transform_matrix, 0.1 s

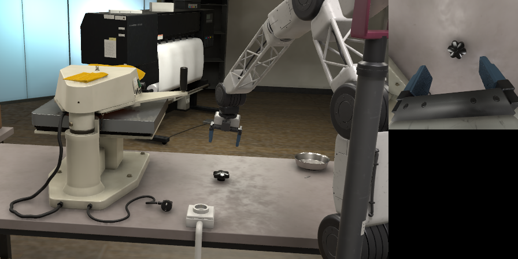R 759 -243 163, 15 -4 -99, -75 -65 -9, 94. Camera -573 1097 731, 72 -64 -27, -66 -75 3
matrix: 0.642 -0.752 0.151 0.759 -0.756 -0.653 -0.040 -0.243 0.128 -0.089 -0.988 0.163; gripper: 0.094

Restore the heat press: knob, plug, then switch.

matrix: 0.751 -0.660 0.025 0.762 -0.660 -0.751 -0.011 -0.245 0.026 -0.009 -1.000 0.116
